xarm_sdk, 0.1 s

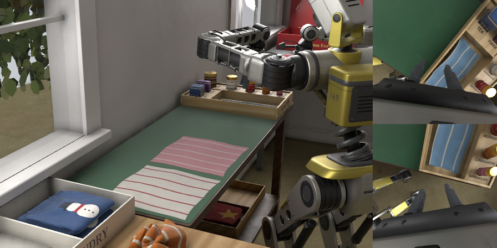R 428 -37 137, 6 23 -97, 97 -24 0, 48. L 474 149 137, 6 24 -97, 97 -24 1, 49. Base. Camera -1348 917 678, 90 -26 -34, -28 -96 1
right.set_servo_cartesian([427.5, -36.9, 136.7, -180.0, -13.7, 76.2])
right.set_gripper_position(373)
left.set_servo_cartesian([473.7, 149.5, 136.9, 179.7, -14.2, 75.9])
left.set_gripper_position(377)
base.move(0.0, 0.0, 0.0)

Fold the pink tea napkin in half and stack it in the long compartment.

right.set_servo_cartesian([427.5, -36.8, 136.7, -180.0, -13.7, 76.1])
left.set_servo_cartesian([473.7, 149.6, 137.0, 179.7, -14.2, 75.9])
base.move(0.0, 0.0, 4.6)
